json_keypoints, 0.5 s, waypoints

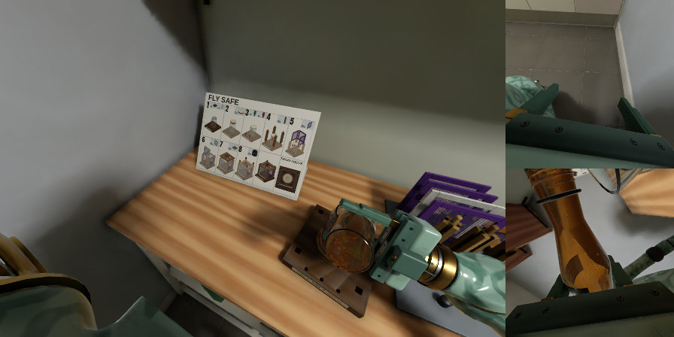R 383 -5 1063, -3 99 13, -49 10 -87, 58. L -97 336 468, -71 -1 -71, 12 98 -13, 110. Base. Head 28 42. Camera 150 39 1354, 66 35 -67, 47 -88 0
{"right": {"points": [387.1, -124.4, 1047.7, 402.4, -9.2, 1096.7, 364.4, -1.7, 1029.4]}, "left": {"points": [-12.0, 337.0, 552.5, -89.4, 400.2, 459.5, -104.8, 272.2, 476.2]}, "base": [0.0, 0.0, 0.000], "head": [0.488, 0.733]}

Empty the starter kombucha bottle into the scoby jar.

{"right": {"points": [392.9, -125.7, 1054.7, 410.9, -11.0, 1100.2, 371.8, -3.1, 1045.4]}}
